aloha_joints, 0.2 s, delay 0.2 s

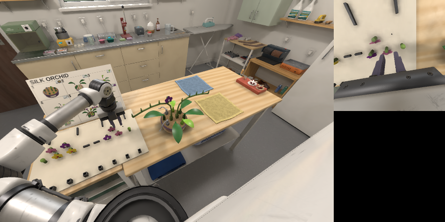R joints -56 93 89 108 87 91 -52, 719 19 96, 0 1 -100, 0 -100 -1, 25. Torso joints 663. Base. Camera 242 -36 606, 62 -31 -72, -45 -89 0
[-0.979, 1.626, 1.546, 1.883, 1.511, 1.584, -0.908, 0.23, 0.663, 0.000, 0.000, 0.000]

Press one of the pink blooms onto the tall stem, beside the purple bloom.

[-0.995, 1.602, 1.582, 1.877, 1.550, 1.556, -0.885, 0.23, 0.663, 0.000, 0.000, 0.000]
